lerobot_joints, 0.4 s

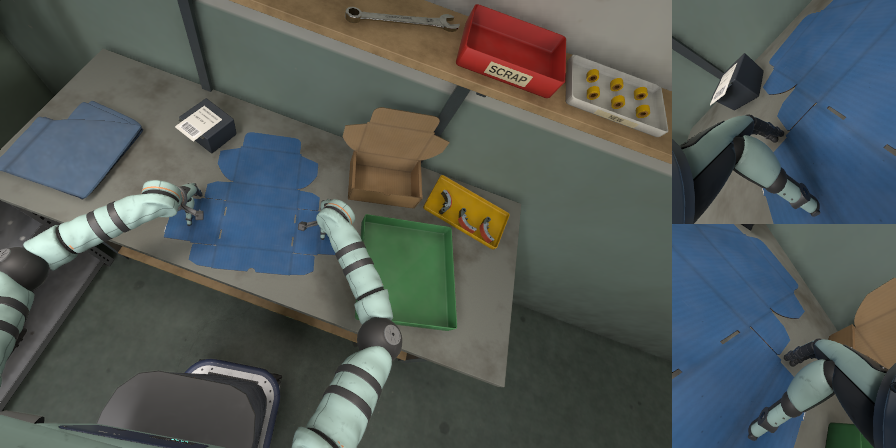R joints 64 41 -51 68 74 -74 50, 648 -206 868, -12 -1 -99, 98 13 -12, 81, tips 13 -10 103, 18 89 104, 3 90 105. L joints 60 39 -50 84 66 -92 84, 600 163 868, -12 -1 -99, -99 -12 12, 81, tips 13 10 103, 18 -89 104, 3 -90 105. Torso joints 249. Base. Camera 229 -187 1757, 43 -6 -90, 18 -97 15
{"right_j1.pos": 64.3, "right_j2.pos": 40.8, "right_j3.pos": -50.6, "right_j4.pos": 67.6, "right_j5.pos": 73.7, "right_j6.pos": -74.0, "right_j7.pos": 50.2, "right_grip.pos": 100, "right_thumb_x.pos": 12.6, "right_thumb_y.pos": -10.4, "right_thumb_z.pos": 103.3, "right_index_x.pos": 17.8, "right_index_y.pos": 89.0, "right_index_z.pos": 104.3, "right_middle_x.pos": 3.5, "right_middle_y.pos": 90.4, "right_middle_z.pos": 105.0, "left_j1.pos": 60.1, "left_j2.pos": 38.9, "left_j3.pos": -49.6, "left_j4.pos": 83.7, "left_j5.pos": 66.4, "left_j6.pos": -92.3, "left_j7.pos": 84.4, "left_grip.pos": 100, "left_thumb_x.pos": 12.7, "left_thumb_y.pos": 10.3, "left_thumb_z.pos": 103.3, "left_index_x.pos": 17.8, "left_index_y.pos": -89.0, "left_index_z.pos": 104.3, "left_middle_x.pos": 3.3, "left_middle_y.pos": -90.4, "left_middle_z.pos": 104.8, "t1.pos": 249.4, "forward.pos": 0.0, "left.pos": 0.0, "turn_left.pos": 0.0}

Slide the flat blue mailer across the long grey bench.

{"right_j1.pos": 63.2, "right_j2.pos": 41.8, "right_j3.pos": -50.7, "right_j4.pos": 70.0, "right_j5.pos": 73.4, "right_j6.pos": -74.3, "right_j7.pos": 51.6, "right_grip.pos": 100, "right_thumb_x.pos": 12.6, "right_thumb_y.pos": -10.3, "right_thumb_z.pos": 103.3, "right_index_x.pos": 17.8, "right_index_y.pos": 89.0, "right_index_z.pos": 104.3, "right_middle_x.pos": 3.4, "right_middle_y.pos": 89.6, "right_middle_z.pos": 105.3, "left_j1.pos": 59.2, "left_j2.pos": 39.4, "left_j3.pos": -49.8, "left_j4.pos": 85.5, "left_j5.pos": 66.4, "left_j6.pos": -93.0, "left_j7.pos": 85.6, "left_grip.pos": 100, "left_thumb_x.pos": 12.7, "left_thumb_y.pos": 10.3, "left_thumb_z.pos": 103.3, "left_index_x.pos": 17.8, "left_index_y.pos": -89.0, "left_index_z.pos": 104.3, "left_middle_x.pos": 3.4, "left_middle_y.pos": -88.6, "left_middle_z.pos": 105.8, "t1.pos": 249.2, "forward.pos": -0.1, "left.pos": 0.0, "turn_left.pos": 0.0}
